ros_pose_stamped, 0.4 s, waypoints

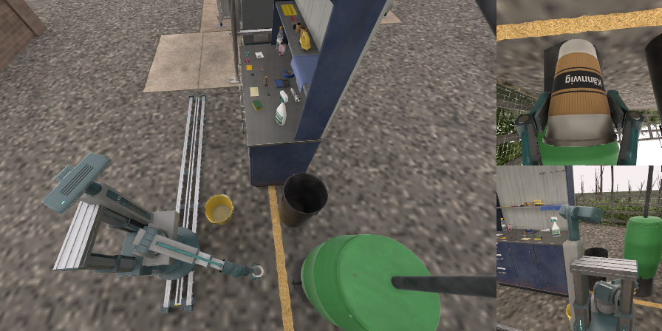R 720 -208 411, 68 -6 -73, 8 100 0, 73. Base. Camera 685 -239 2069, 2 51 -86, 100 -7 -2
pose: {position: {x: 0.7201, y: -0.2081, z: 0.4109}, orientation: {x: 0.038, y: 0.929, z: -0.015, w: 0.368}}
gripper: {position: 0.0727}
base: {forward: 0.0000, left: 0.0000, turn_left: 0.000}

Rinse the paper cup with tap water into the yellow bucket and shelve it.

pose: {position: {x: 0.7142, y: -0.2057, z: 0.4169}, orientation: {x: 0.038, y: 0.929, z: -0.014, w: 0.369}}
gripper: {position: 0.0718}
base: {forward: 0.0000, left: 0.0001, turn_left: 0.000}
